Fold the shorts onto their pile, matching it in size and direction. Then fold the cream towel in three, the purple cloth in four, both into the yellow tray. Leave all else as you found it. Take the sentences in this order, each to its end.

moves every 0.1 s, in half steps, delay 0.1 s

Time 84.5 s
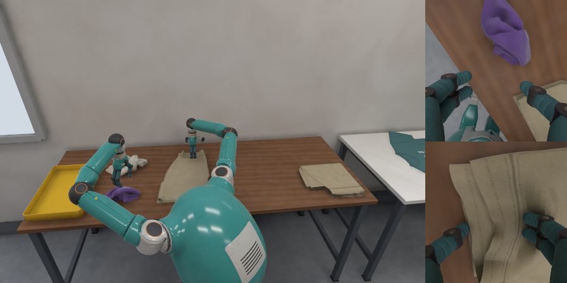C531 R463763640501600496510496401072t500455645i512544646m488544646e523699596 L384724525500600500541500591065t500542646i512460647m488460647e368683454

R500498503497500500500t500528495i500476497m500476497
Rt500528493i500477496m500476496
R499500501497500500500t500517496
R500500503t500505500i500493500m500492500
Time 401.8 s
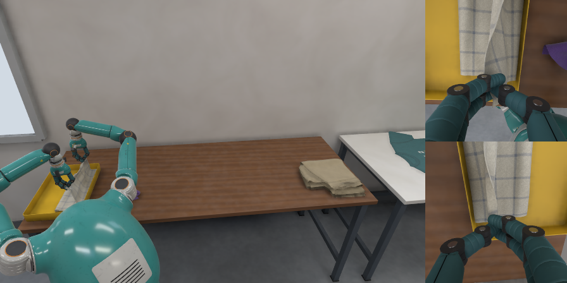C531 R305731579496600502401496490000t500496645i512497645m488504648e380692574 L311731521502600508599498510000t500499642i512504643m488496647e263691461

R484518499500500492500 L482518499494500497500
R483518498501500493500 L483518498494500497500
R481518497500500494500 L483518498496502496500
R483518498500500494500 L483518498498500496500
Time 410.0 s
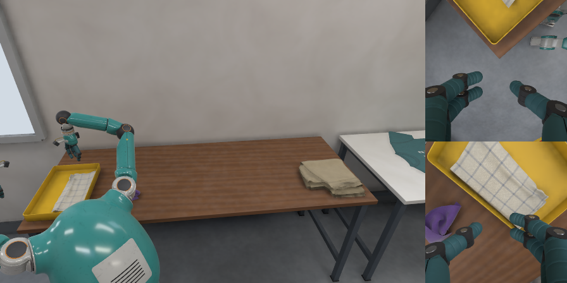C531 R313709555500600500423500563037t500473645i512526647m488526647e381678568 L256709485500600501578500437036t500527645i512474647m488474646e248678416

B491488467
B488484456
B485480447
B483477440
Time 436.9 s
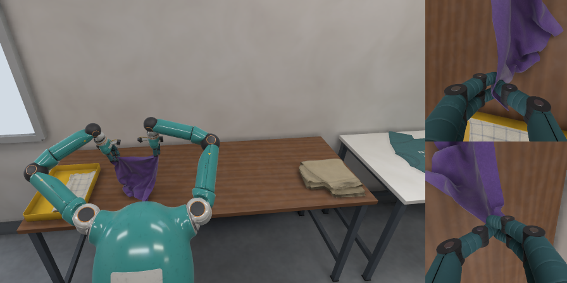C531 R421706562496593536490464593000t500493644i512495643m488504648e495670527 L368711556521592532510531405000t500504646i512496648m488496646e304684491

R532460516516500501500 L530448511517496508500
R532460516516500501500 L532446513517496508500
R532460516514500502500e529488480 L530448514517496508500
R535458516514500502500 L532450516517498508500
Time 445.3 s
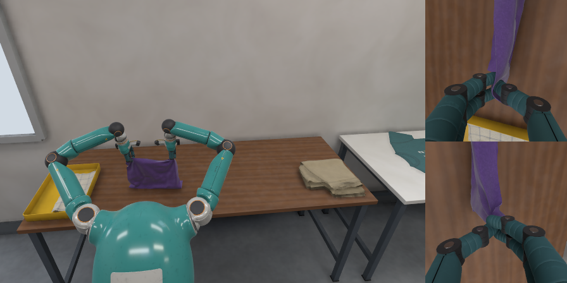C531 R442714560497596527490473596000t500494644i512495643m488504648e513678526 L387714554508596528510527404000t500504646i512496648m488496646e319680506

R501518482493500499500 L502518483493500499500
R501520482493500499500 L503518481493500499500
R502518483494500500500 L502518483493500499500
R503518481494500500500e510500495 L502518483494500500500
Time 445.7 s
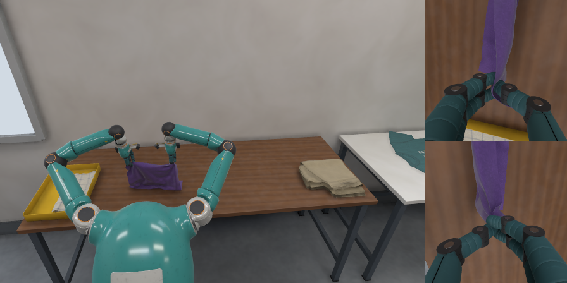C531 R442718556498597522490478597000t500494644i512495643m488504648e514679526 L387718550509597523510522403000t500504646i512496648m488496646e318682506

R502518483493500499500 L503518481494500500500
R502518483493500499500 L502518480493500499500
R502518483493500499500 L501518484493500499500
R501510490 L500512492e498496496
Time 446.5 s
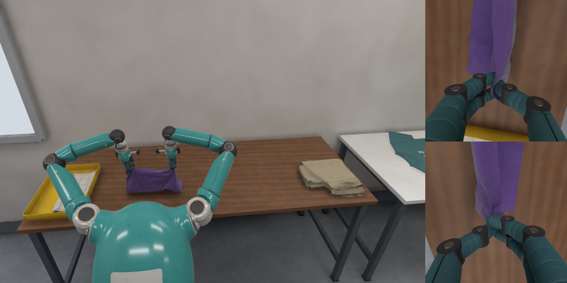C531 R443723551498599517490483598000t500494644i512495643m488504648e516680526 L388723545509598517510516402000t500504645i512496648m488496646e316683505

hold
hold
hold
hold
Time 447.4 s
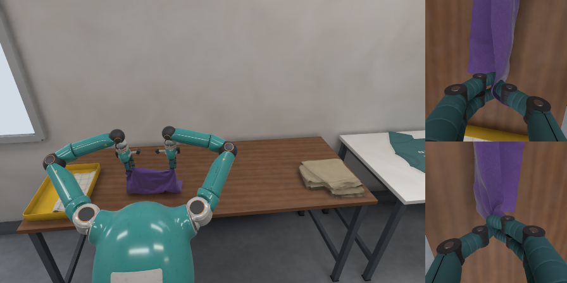C531 R442723550498599516491484598000t500494644i512495643m488504648e516680526 L387723545509598517509516402000t500504645i512496648m488496646e316683505

R488514478499506499500 L490500496497506500500
R489514482497508500500 L491502498497506500500
R492514485497508500500 L493502499499508501500
R494516489497506500500 L494502500499508501500
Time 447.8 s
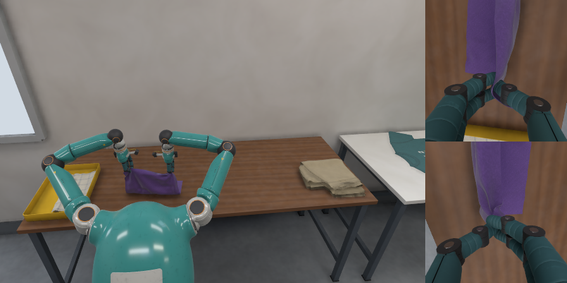C531 R440726546499599515496485599000t500494644i512495643m488504648e514680527 L386723544509598515504515401000t500504645i512496648m488496646e315684504

R495516493497506500500 L497502500499506501500
R497518497497506500500 L499502501497504500500
R499518499497504500500 L499504501496504502500
R499518501494502500500 L499510507496502502500
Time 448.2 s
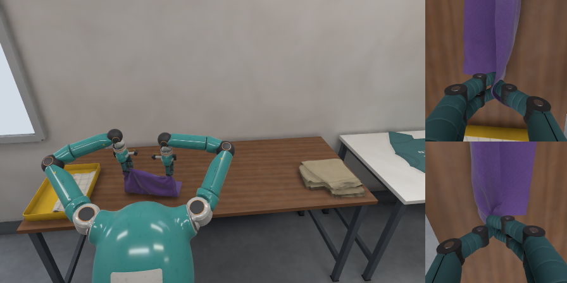C531 R439730544500599513501487599000t500494644i512495643m488504648e513681528 L385723544509599513499513401000t500503645i512496648m488496646e314684504

R500520506494502500500 L499516513494502500500
R500522508494500500500 L501522517493500499500
R500520508494500500500 L501522517493500499500
R500518508494500500500 L501520517494500500500
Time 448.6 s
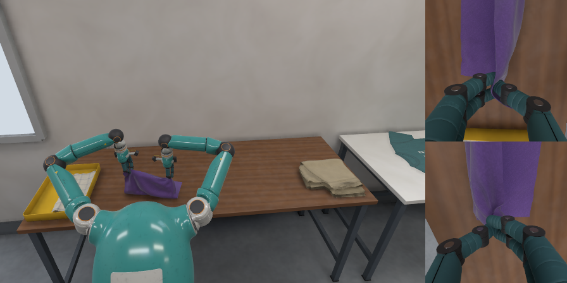C531 R439734545500600509502491600000t500494644i512495643m488504648e513683529 L385727547509599509498509400000t500503645i512496648m488496646e316686506

R500518508494500500500 L499518516496500502500
R500516511494500500500 L499518516496500502500
R499514513 L501518514496500499500
R499514513497500500500 L499518516496500499500
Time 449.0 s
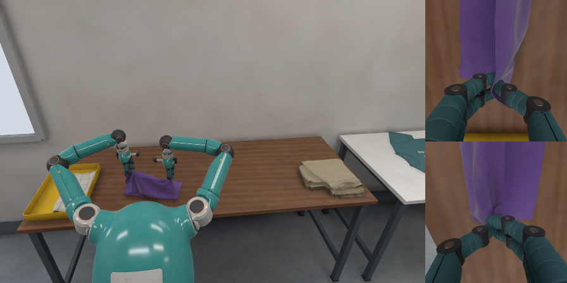C531 R439738546500600505502495600000t500494644i512495643m488504648e513686531 L385731550508600505498505400000t500503645i512496648m488496646e317688509

R499514513494500500500 L499516516494500500500
R501512514494500500500 L502516515e509500508
R502512513496500499500 L502518515497500500500
R500514511497500500500 L499516516497500500500
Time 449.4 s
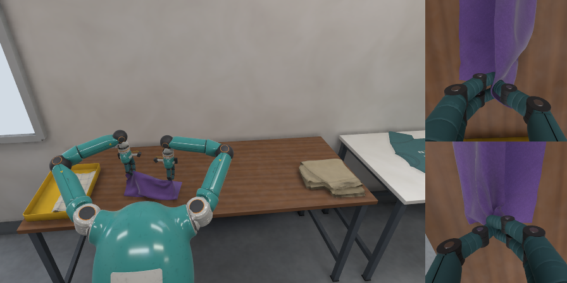C531 R439741549500600501502499600000t500494644i512495643m488504648e512688532 L385735553509600501498502400000t500503645i512496648m488496646e319690511

R499514513497500500500 L499516516494500500500
R501514514496500502500 L499516516
R502514513494500500500 L501518514497500500500
R500512511e494504503 L501516514497500500500
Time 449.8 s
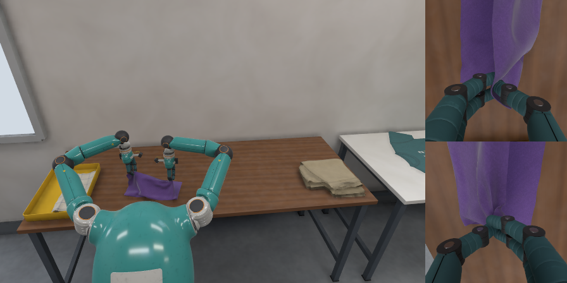C531 R439744552500600499502501600000t500494644i512495643m488504648e511690533 L385738557509600498498498400000t500503645i512496648m488496646e321692513

R498512511497500500500e493498502 L499516516496500502500
R499512513497500500500e493506505 L499518516496500502500
R500512511497500500500e496508504 L501516514496500499500
R502508507 L500510508
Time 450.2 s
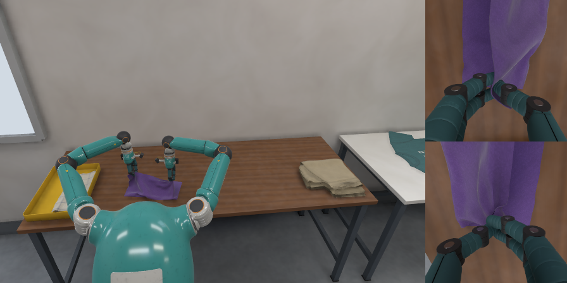C531 R439746554500600496502504600000t500494644i512495643m488504648e510691534 L385742560508600496498496400000t500503645i512496648m488496646e323694516

R500502503 L500502503
hold
hold
hold
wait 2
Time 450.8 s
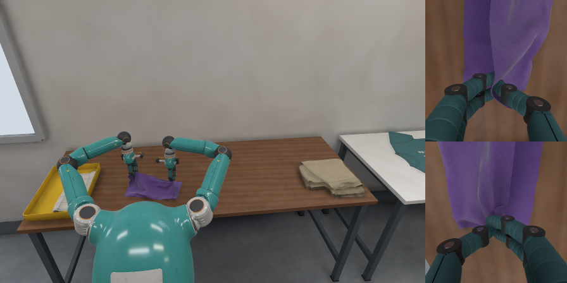C531 R439747555500600495502505600000t500494644i512495643m488504648e510692534 L385743561509599494498495400000t500503645i512496648m488496646e323694516

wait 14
R497502497507500493500 L497504506499502501500
R491502495514502488500 L498508511499504501500
R490502493518504486500 L496512513499504501500
R491504495519504485500 L496514513499504501500
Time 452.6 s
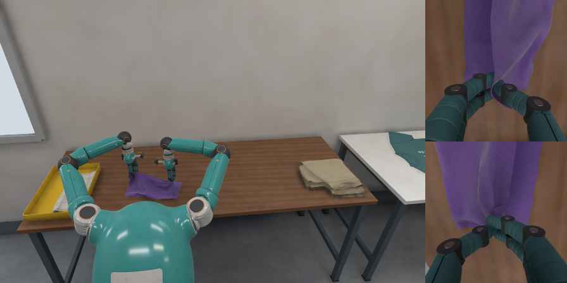C531 R438748555504600500503500600000t500494644i512495643m488504648e508691534 L385744562508599494497494400000t500503645i512496648m488496646e324695517

R493506496519504485500 L496514513499504501500
R493506496518502486500 L496514513499504501500
R496506496518502486500 L498512514499504501500
R496506496519504485500 L499512513499504501500
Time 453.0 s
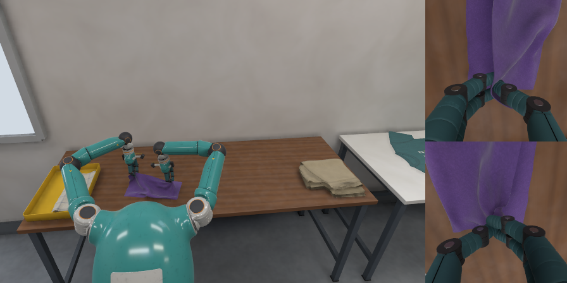C531 R437749554515598514504486599000t500494644i512495643m488504648e502688535 L384747565507599492494493400000t500503645i512496648m488496646e325697518

R497508497519504485500 L499514513499504501500
R496508499518502486500 L499516513
R497508500516502485500 L499516513497502500500
R499510504518500484500 L498516514496500502500
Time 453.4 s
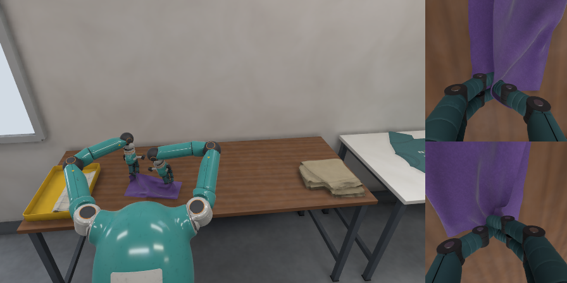C531 R436750554526593526504472596000t500494644i512495643m488504648e496686536 L384750568506599491491492401000t500503645i512496648m488496646e327698520

R499512507518500484500 L499518513496500502500
R499514510518500484500 L502518513496500499500
R499514513518500484500 L501518514496500499500
R501514514516500485500e467498500 L502516513496500502500
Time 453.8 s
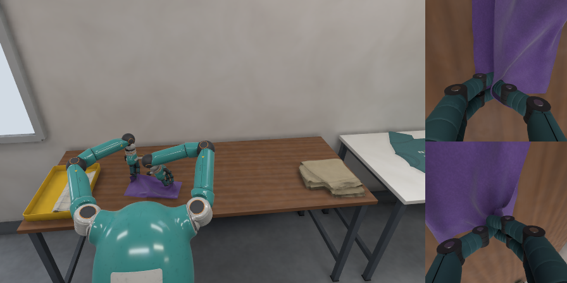C531 R436753556537585538500459591000t500494644i512495643m488504648e488685537 L384754570506599488491488401000t500503645i512496648m488496646e330701522

L502510507
R501502501503500497500 L500504503
hold
hold
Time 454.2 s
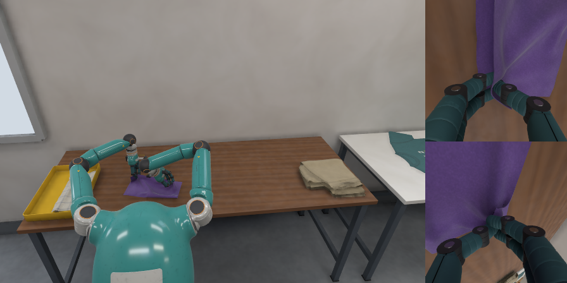C531 R437754558543579544497452588000t500494644i512495643m488503648e483685537 L384756572505599486491486401000t500503645i512496648m488496646e332702524

Rt500519489
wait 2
Rt500513493i500493497m500493495
Rt500512493i500494497m500494495
R506494503495500506500t500506496i500500499m500499497
R513484504485500513500t500491500i500514502m500513500 L501504501
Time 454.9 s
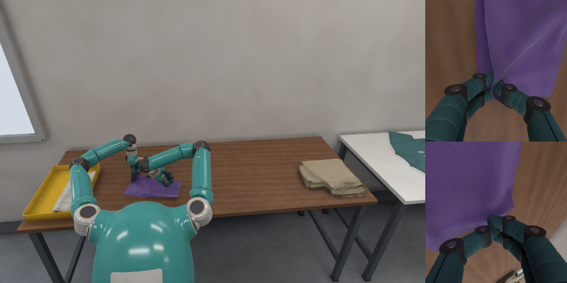C531 R437754558543579544497452588000t500497643i512497643m488498645e483685537 L384756572505599486491486401000t500503645i512496648m488496646e332702524

R517480502481500518500t500477502i500522503m500520501 L501506501499500499500
R518480501481500518500t500476503i500527504m500525503 L500506503
R516480501482500516500t500483502m500519502 L500504503
R517478502482500516500 L500504503
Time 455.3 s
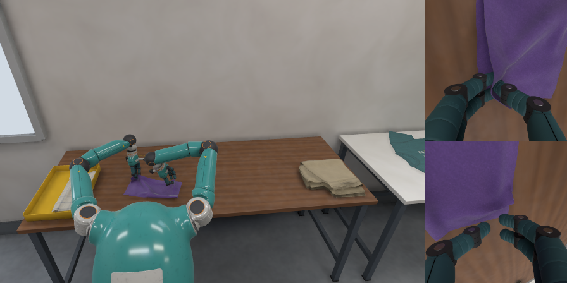C531 R440751558533588534502463593020t500479645i512516646m488516646e494685536 L384757573506599485491486401000t500503645i512496648m488496646e332703524

R517480502481500518500m500504500 L499506501
R517480502481500518500i500501500 L499506501
R516480504484500518500 L500504500497500500500
R517480505484500518500 L501504501
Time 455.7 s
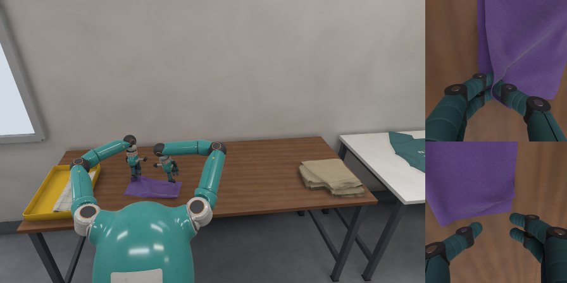C531 R443746558521595522506477597037t500472645i512526647m488526647e505685533 L384758573506599485491486401000t500503645i512496648m488496646e333703524

R519480503482500516500 L500506503
R517480502481500518500 L499506501
R516480501481500518500 L499506501
R517480502482500516500 L499506501
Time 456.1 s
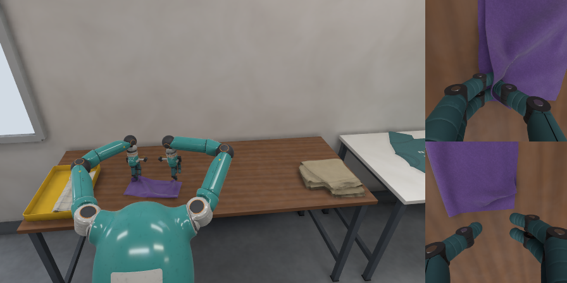C531 R446742558508599509508491599037t500472645i512526647m488526647e513687531 L384759573506599484491485402000t500503645i512496648m488496646e333704525

R511488502488500510500
R504496501
L500500500
hold
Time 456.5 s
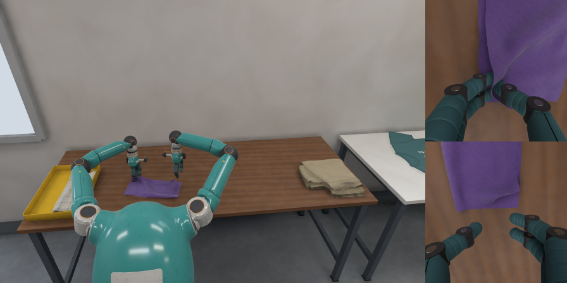C531 R448739558500600500508500600037t500472645i512526647m488526647e517688529 L384760574506599484491485402000t500503645i512496648m488496646e333704525

Rt500501500i500499500m500499500
R491504510t500503499i500497499m500497499e487496505
R480510525t500501500i500499500m500499500e476498511
R474514531503502500500
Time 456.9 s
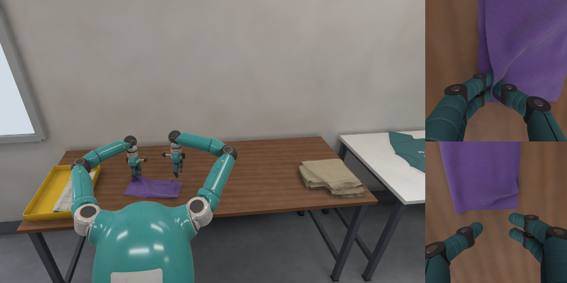C531 R447740560500600500509500600034t500474645i512525646m488525646e516688530 L384760573506599484491485402000t500503645i512496648m488496646e333704525

R476518529
R478518526503500500500
R480518525
R480518522503500500500
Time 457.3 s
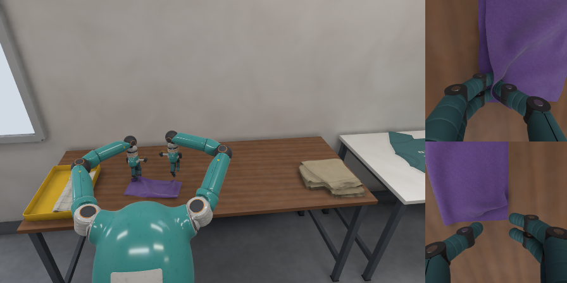C531 R442743566500600501509499600035t500473645i512525647m488525647e510690533 L384760574506599484491485402000t500503645i512496648m488496646e333704525

R481520521
R484522518503500500500
R485524516
R486524512503500500500
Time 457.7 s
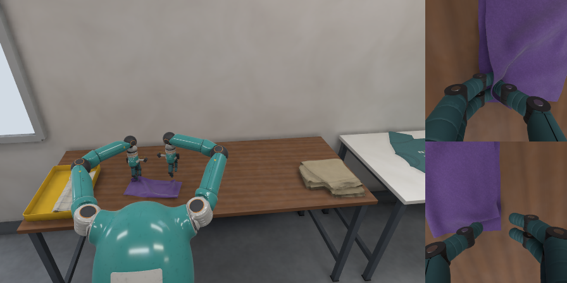C531 R438748571500600503509497600035t500473645i512525647m488525647e506692536 L384760574506599484491485402000t500503645i512496648m488496646e333704525

R488524508
R490526505503500500500
R493526502
R494528500
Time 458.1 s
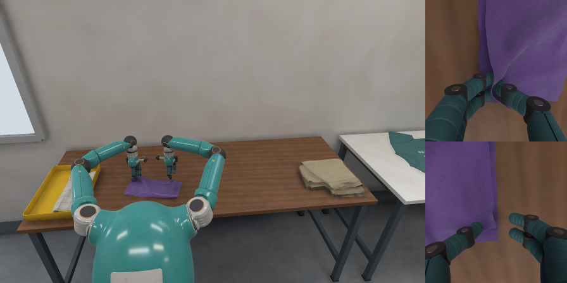C531 R436753572501600504509496599035t500473645i512525647m488525647e503695537 L384760573506599484491485402000t500503645i512496648m488496646e333704525

R494530500
R496534499e499506501
R496534499e499506501
R497522500e497508503
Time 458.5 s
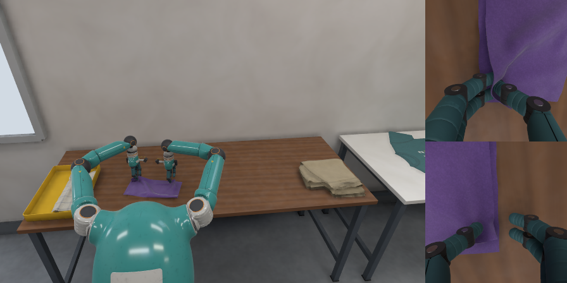C531 R435760572501600504509496599035t500473645i512525647m488525647e503697538 L384760574506599484491485402000t500503645i512496648m488496646e333704525

Re499504501
hold
hold
R500500497t500502500i500498500m500497500
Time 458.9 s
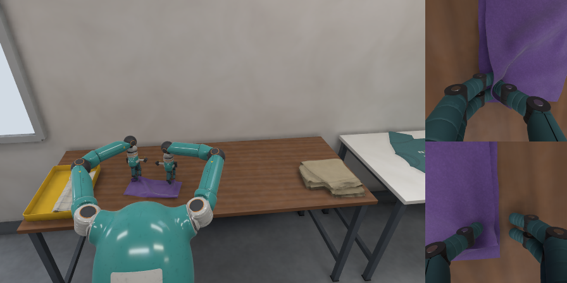C531 R434762572500600504509496599035t500473645i512525647m488525647e502698538 L384760573506599484491485402000t500503645i512496648m488496646e333704525

R500500494t500504500i500495500m500495500
R500500494t500504500m500495500
R500500494t500504500i500495500m500495500
R500500494t500504500i500495500m500495500
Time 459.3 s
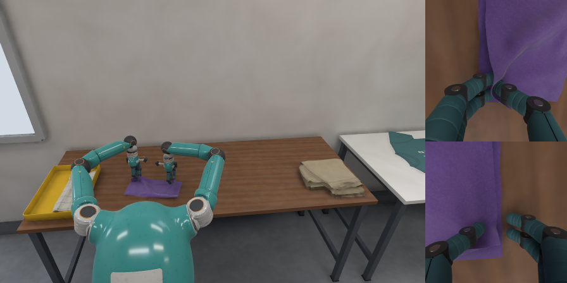C531 R434762571500600504509496599027t500477645i512521647m488521647e503698538 L384760573506599484491485402000t500503645i512496648m488496646e333704525

R498500493t500504500i500495500m500495500
R498500493t500504500i500495500m500495500
R500500494t500504500i500495500m500495500
R500500494t500504500i500495500m500495500
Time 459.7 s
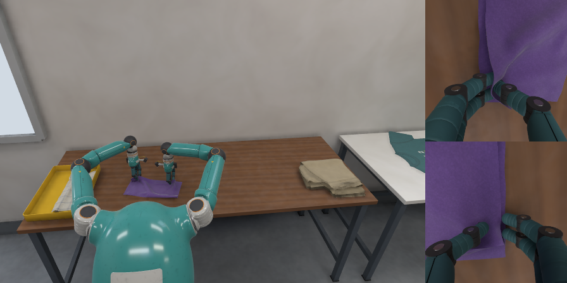C531 R434762570500600504509496599016t500482645i512515647m488515647e503698538 L384760573506599484491485402000t500503645i512496648m488496646e333704525

R500500494t500504500i500495500m500495500
R500500494t500504500i500495500m500495500
R498500496t500504500i500495500m500495500
Rt500504500i500495500m500494500
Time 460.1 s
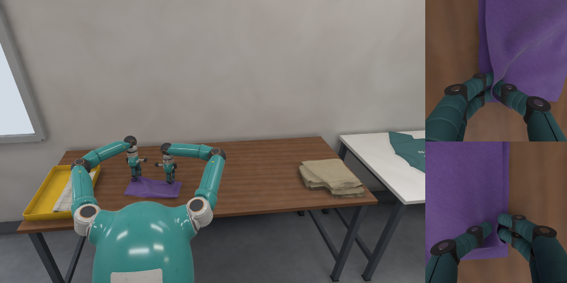C531 R434762568500600504509496599005t500487645i512510647m488509647e503698538 L384760573506599484491485402000t500503645i512496648m488496646e333704525

R499500499t500504500i500494500m500494500
Rt500504501i500494500m500494500
Rt500504500i500494499m500495499
Rt500506500m500496499
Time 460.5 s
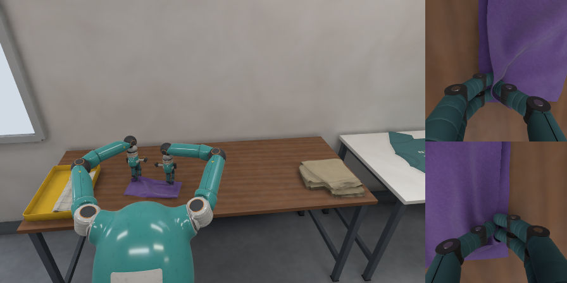C531 R434762568500600504509496599000t500491646i512504647m488504648e503697538 L384760573506599484491485402000t500503645i512496648m488496646e333704525

Rt500507499
Rt500503498i500498499
Rt500512494i500490496m500488495
Rt500522487i500483491m500481490
Rt500527483i500479488m500476486
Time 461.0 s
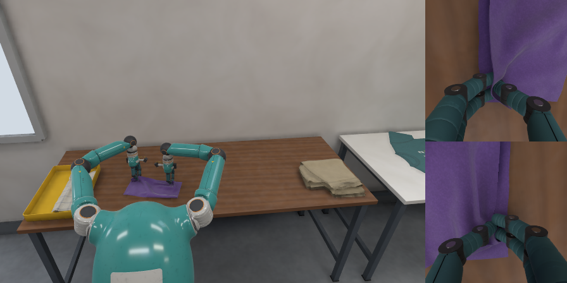C531 R434762568500600504509496599000t500493646i512501646m488504648e503697538 L384760573506599484491485402000t500503645i512496648m488496646e333704525

Rt500525484i500483490m500477487
hold
Rt500522486
hold
R501492499
R503480497
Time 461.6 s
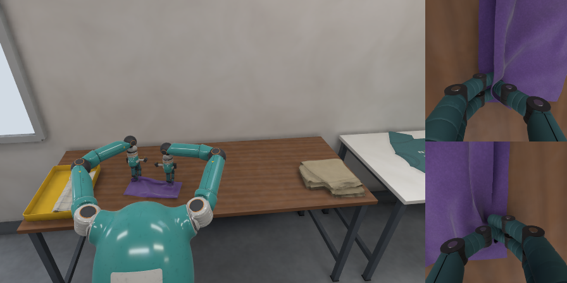C531 R434762568500600504509496599000t500498644i512497645m488501647e503697538 L384760573506599484491485402000t500503645i512496648m488496646e333704525

R503474497
R501472499
R501474499
R501474499
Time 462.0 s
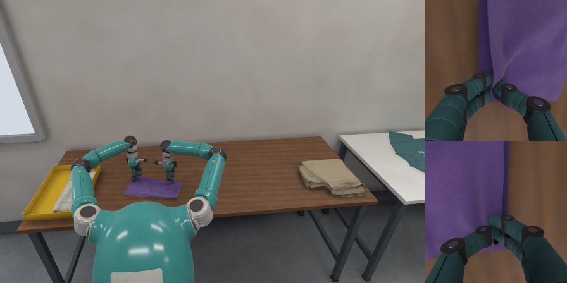C531 R434757568500600504509496599000t500498644i512497645m488501647e504695537 L384760573506599484491485402000t500503645i512496648m488496646e333704525

R501482499
hold
hold
hold
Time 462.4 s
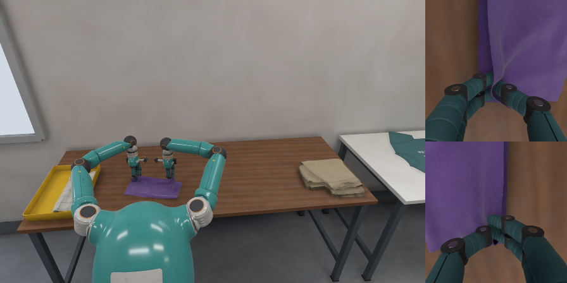C531 R435754567500600504509496599000t500498644i512497645m488501647e504694537 L384760573506599484491485402000t500503645i512496648m488496646e333704525

hold
hold
hold
R499502499
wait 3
R503504503497498500500
R506508503
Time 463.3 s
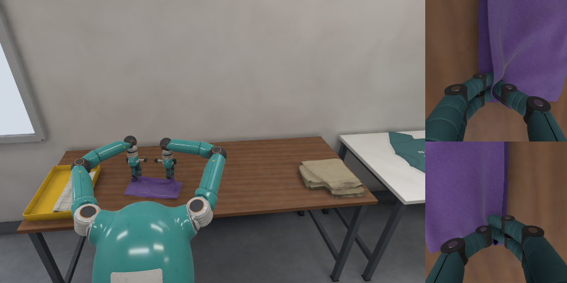C531 R434754567500600504509496599000t500498644i512497645m488501647e504694537 L384760573506599484491485402000t500503645i512496648m488496646e333704525

R506512503496500502500
R507512501496500502500
R509510502496500499500
R506510503496500499500
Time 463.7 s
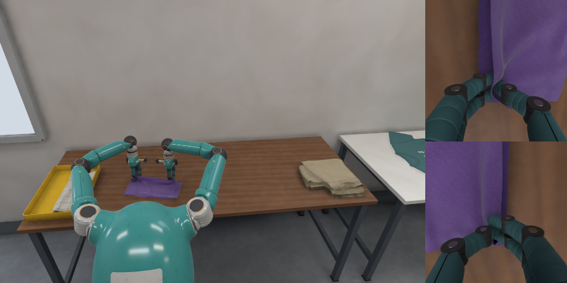C531 R436756568500600501509499600000t500498644i512497645m488501647e505696537 L384760574506599484491485402000t500503645i512496648m488496646e333704525

R503508503
R501502501
hold
hold
